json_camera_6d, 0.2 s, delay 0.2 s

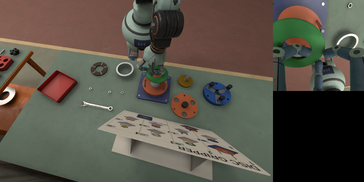R 61 -106 609, -11 35 93, -74 -66 16, 26, tips 0 -25 131, 16 10 132, -16 10 132. Base. Camera 614, -2 -48 -88
{"arm": {"position": [0.061, -0.106, 0.609], "rotation": [-0.665, 0.667, -0.335, -0.738, -0.656, 0.159], "gripper": 0.026, "thumb": [0.000, -0.025, 0.131], "index": [0.016, 0.010, 0.132], "middle": [-0.016, 0.010, 0.132]}, "base": [0.000, 0.000, 0.000]}

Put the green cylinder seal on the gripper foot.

{"arm": {"position": [0.061, -0.100, 0.621], "rotation": [-0.666, 0.667, -0.335, -0.737, -0.657, 0.159], "gripper": 0.011, "thumb": [0.000, -0.012, 0.124], "index": [0.012, -0.002, 0.124], "middle": [-0.013, -0.001, 0.126]}, "base": [0.000, 0.000, 0.000]}
